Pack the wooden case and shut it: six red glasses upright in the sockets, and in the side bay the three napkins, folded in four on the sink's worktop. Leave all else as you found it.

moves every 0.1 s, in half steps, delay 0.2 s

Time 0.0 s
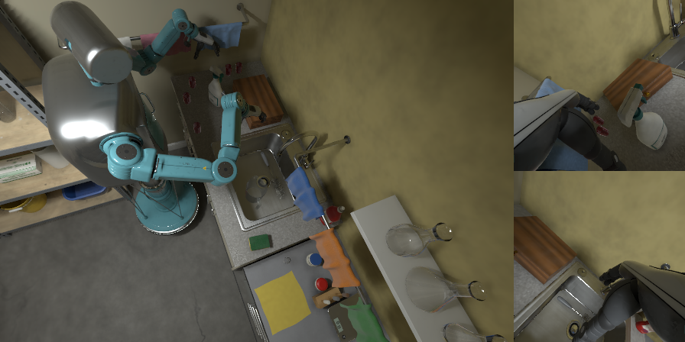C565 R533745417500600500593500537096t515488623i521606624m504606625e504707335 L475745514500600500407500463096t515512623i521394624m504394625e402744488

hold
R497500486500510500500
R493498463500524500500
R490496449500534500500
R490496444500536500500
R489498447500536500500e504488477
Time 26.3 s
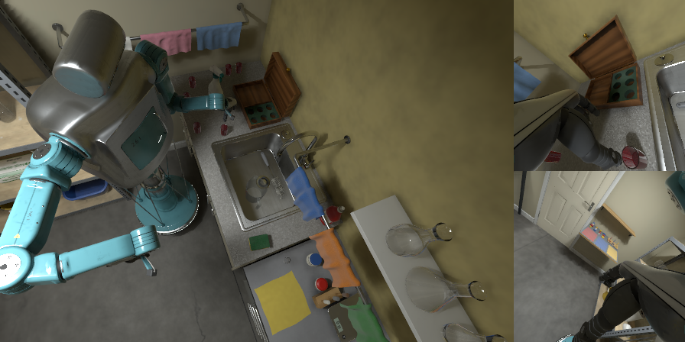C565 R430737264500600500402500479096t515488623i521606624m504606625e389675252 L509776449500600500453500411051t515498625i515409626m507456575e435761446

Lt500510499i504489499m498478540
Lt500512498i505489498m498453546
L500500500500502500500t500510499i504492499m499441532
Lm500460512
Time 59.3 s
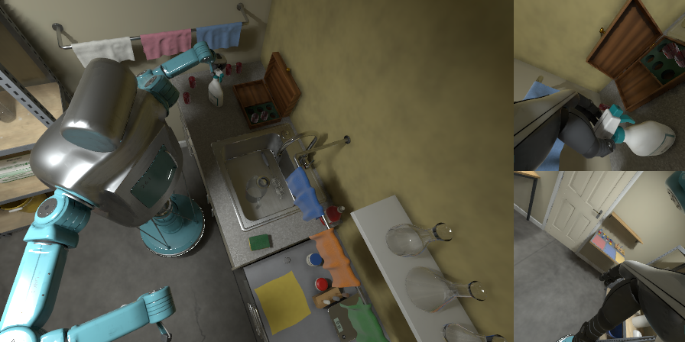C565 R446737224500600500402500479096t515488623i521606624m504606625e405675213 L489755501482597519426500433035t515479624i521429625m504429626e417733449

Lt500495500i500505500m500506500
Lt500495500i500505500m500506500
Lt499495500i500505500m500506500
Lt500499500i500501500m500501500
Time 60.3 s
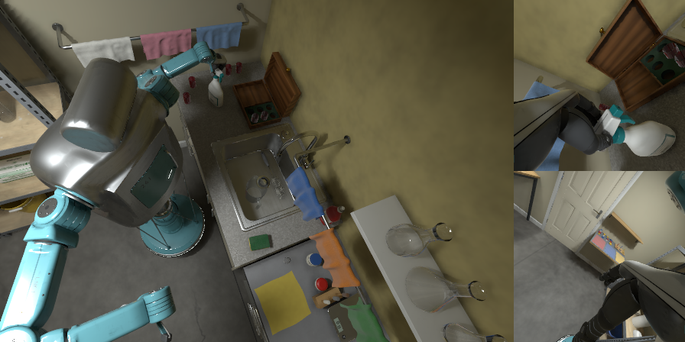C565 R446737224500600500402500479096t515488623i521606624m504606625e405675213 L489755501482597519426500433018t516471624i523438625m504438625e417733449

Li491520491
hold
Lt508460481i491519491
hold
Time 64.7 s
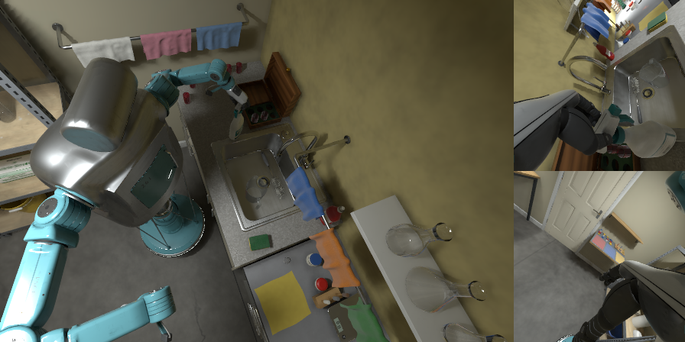C565 R446737225500600500402500479096t515488623i521606624m504606625e405675213 L521747439512597523412499547018t515470624i520438625m504438625e435734455

L523494435500536500500t503463483i500524489
L520496434498536501500
L520494434498536501500
L518494433499536498500
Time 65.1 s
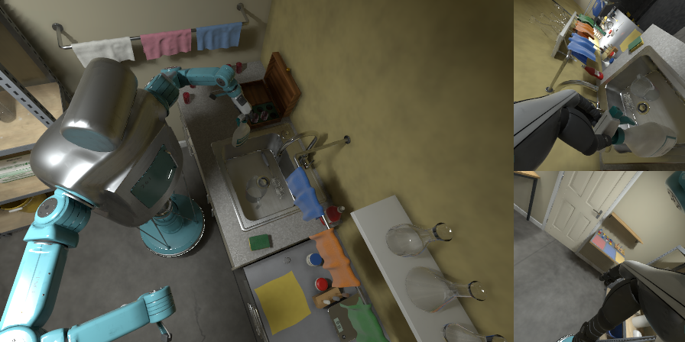C565 R446737225500600500402500479096t515488623i521606624m504606625e405675213 L527747425518597519427499569018t513471624i520439625m504438625e444731458

L515494432499536498500
L513494433500536500500
L514494430500536500500
L512494431499536498500
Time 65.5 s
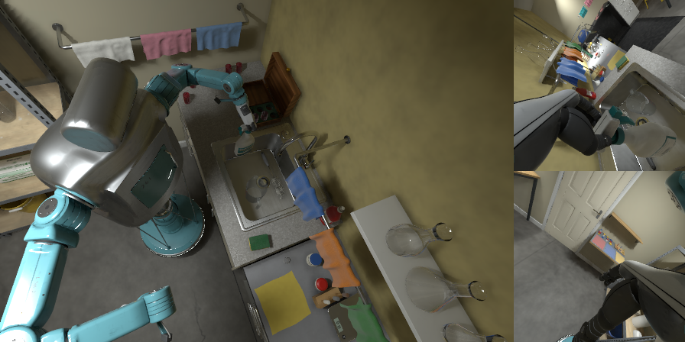C565 R446737225500600500402500479096t515488623i521606624m504606625e405675213 L532747409522597513451500587018t513471624i519439625m504438625e458726461

L511494430499536498500
L510494431499536498500t505463483
L509494429497536499500
L507494430498536501500e566476484
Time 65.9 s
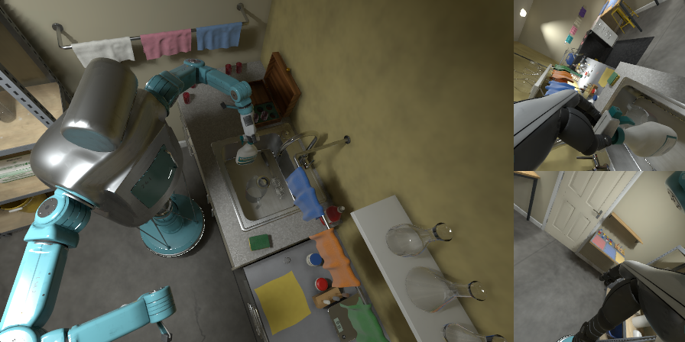C565 R446737225500600500402500479096t515488623i521606624m504606625e405675213 L534747396525597508472500596018t513471624i519439625m504438625e468721462

L507494430500536500500e566494470
L507494430499536498500e561522453
L506494428497536499500e555536442
L503494427497536499500
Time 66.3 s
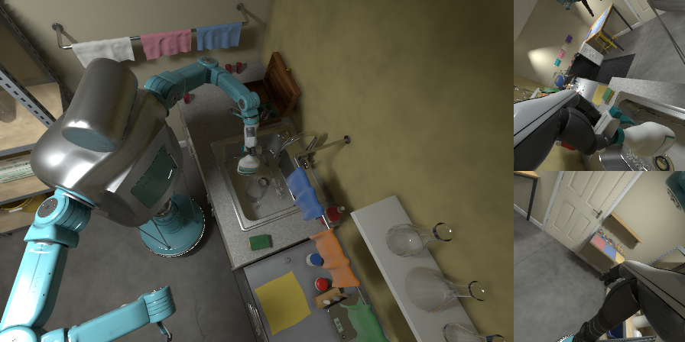C565 R446737225500600500402500479096t515488623i521606624m504606625e405675213 L536747381525597501498499600018t513471624i519439625m504438625e483715458

L500492427499536498500
L499492428500536500500
L498494430500536500500
L498496430499536498500
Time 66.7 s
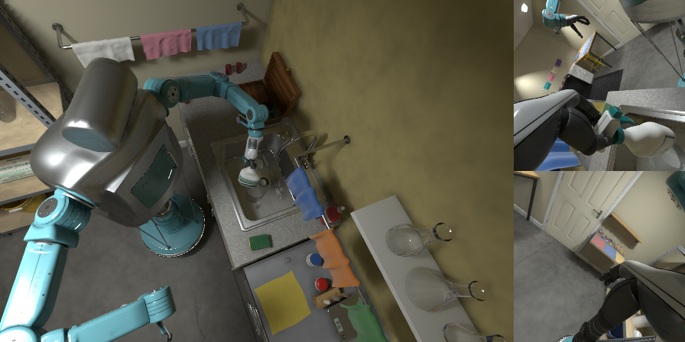C565 R446737224500600500402500479096t515488623i521606624m504606625e405675213 L537747366525597493525500597018t513471624i519439625m504438625e494723445

L495494429499536498500
L491494430500534500500t506463483m500514494
L489496431500534500500
L488496433499536498500e530492435
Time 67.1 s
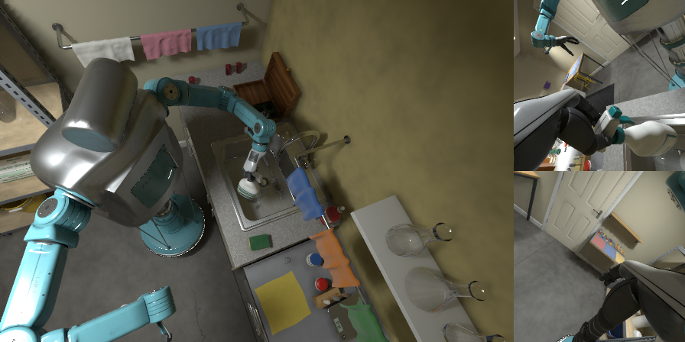C565 R446737224500600500402500479096t515488623i521606624m504606625e405675213 L537747351522597487549500587018t513471624i519439625m504438625e503726429

L485496435499536498500e528490434
L482496435500536500500e523492430
L478498435500536500500e518492429
L476498436499536498500
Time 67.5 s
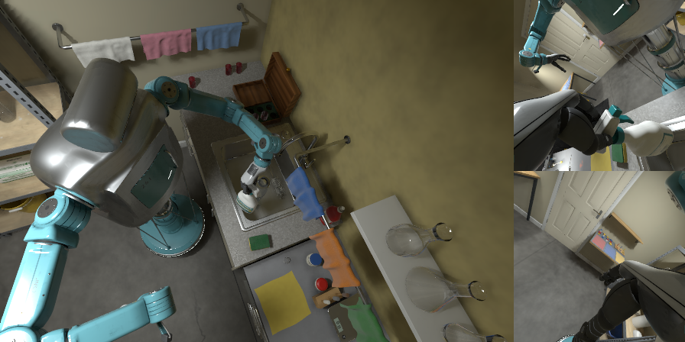C565 R446737224500600500402500479096t515488623i521606624m504606625e405675213 L534747336518597482570500571018t515471624i519439625m503439625e510725415

L472498438499534498500
L469498440500534500500
L467500445500532500500
L468500454500528500500
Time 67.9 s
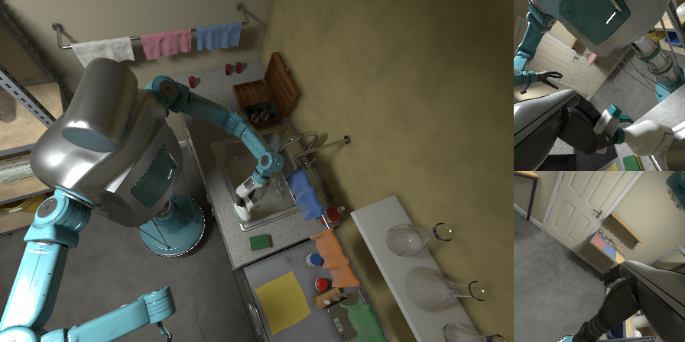C565 R446737224500600500402500479096t515488623i521606624m504606625e405675213 L529748322513597478586500550018t515471624i519439625m503439625e513724399

L471498464500524500500
L477496471497518499500
L482498480499512498500
L489498488500508500500
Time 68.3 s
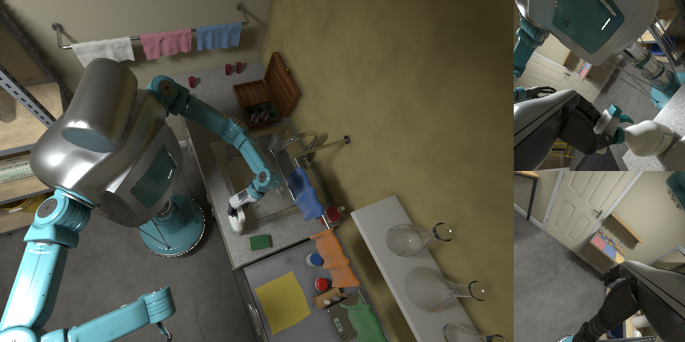C565 R446737224500600500402500479096t515488623i521606624m504606625e405675213 L523749312508597476595500531018t515471624i519439625m503439625e513722387

hold
hold
L498494501
hold
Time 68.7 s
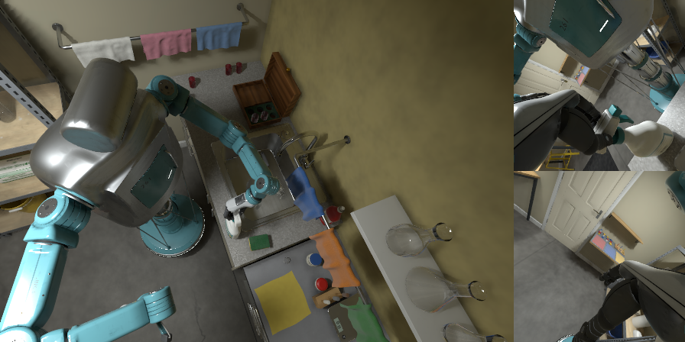C565 R446737224500600500402500479096t515488623i521606624m504606625e405675213 L520749308506597475597500524018t515471624i519439625m503439625e513721383

L500500500499498498500
L500506500t503462483m502512495
L501512502500496500500
L501514502500494500500
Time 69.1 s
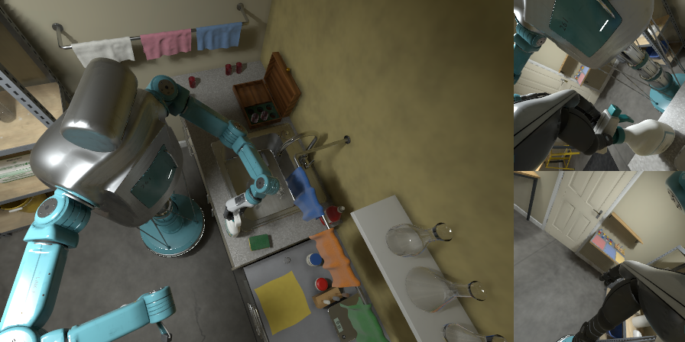C565 R446737224500600500402500479096t515488623i521606624m504606625e405675213 L520750308507597475597500525018t515471624i519439625m503439625e513721383

L499512503
L499506503
L500504500
L500506500
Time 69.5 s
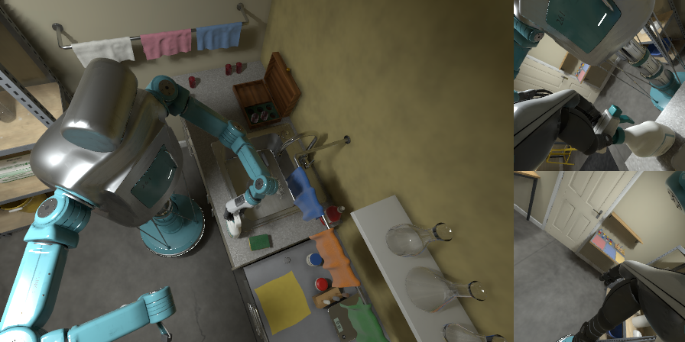C565 R446737224500600500402500479096t515488623i521606624m504606625e405675213 L520753309507597475596500528018t515471624i519439625m504438626e512723385

L498504501
hold
hold
hold
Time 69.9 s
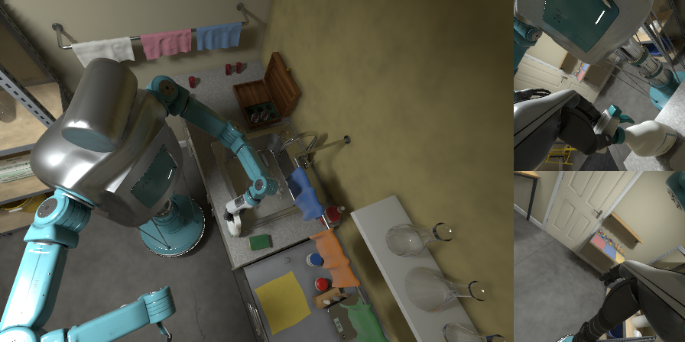C565 R446737224500600500402500479096t515488623i521606624m504606625e405675213 L520755309507597475596500528018t515471624i519439625m504438626e511724385

hold
L500500500t502473490i501518493m500509496
Lt500492498i501505499m500503499
Lt500501500i500499500m500499500
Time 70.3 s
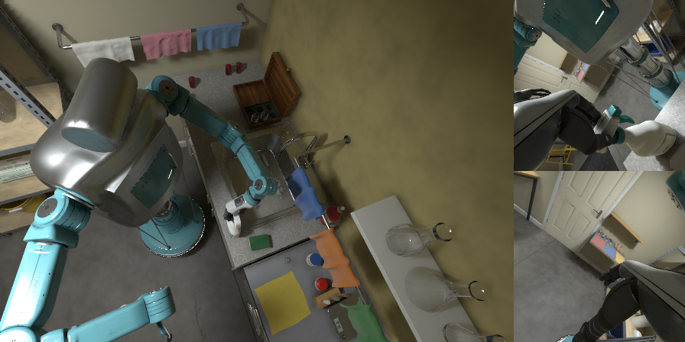C565 R446737224500600500402500479096t515488623i521606624m504606625e405675213 L520755309507597475596500528018t515471624i519439625m504438626e511724385

Lt500501500i499498500m500499500
Lt500501500i499498500m500498500
Lt500501500i499498500m500498500
Lt500505500i499494500m500493500
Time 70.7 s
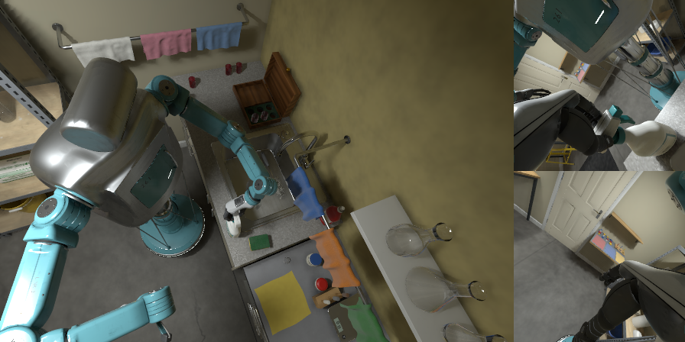C565 R446737224500600500402500479096t515488623i521606624m504606625e405675213 L520755309507597475596500528022t515474625i520436625m504437626e511724385

Lt500510499i500489500m500489499
Lt500514499i501484500m500485499
Li502487500m500487500
Lt500506500m500492500
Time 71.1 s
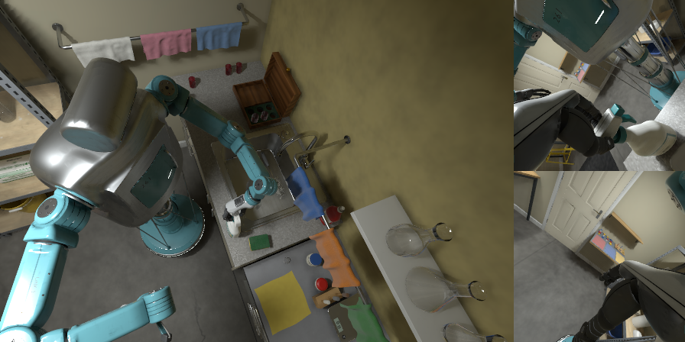C565 R446737224500600500402500479096t515488623i521606624m504606625e405675213 L520755309508597475596500528032t515478625i519431626m504431626e511724385

hold
hold
hold
hold
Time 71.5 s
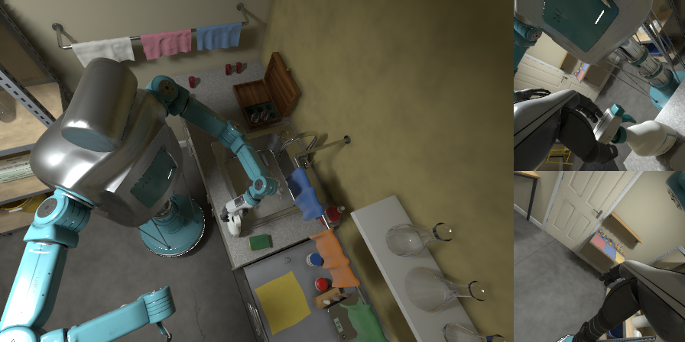C565 R446737224500600500402500479096t515488623i521606624m504606625e405675213 L520755309508597475596500528055t515488624i521418626m504418625e511724385

hold
L500482500
L501462502
L504442511500494500500
L508436523500486500500t500501500i500499500m500499500
L514452542501476502500
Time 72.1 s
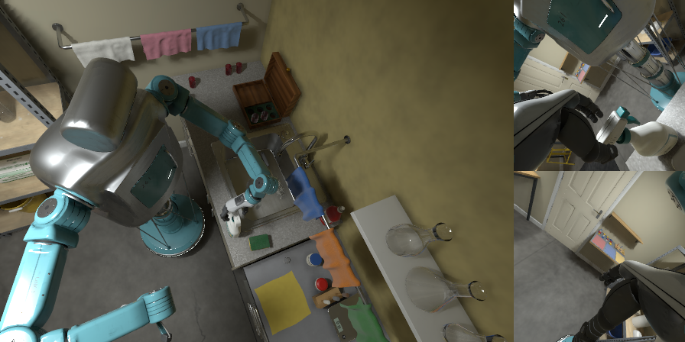C565 R446737224500600500402500479096t515488623i521606624m504606625e405675213 L521748310508597475596500529055t515488624i521418626m504418625e513722385

L520476557502466503500
L524490564504462503500m500499500
L525492566504462503500t500501500i500499500m500499500
L524492564502462503500
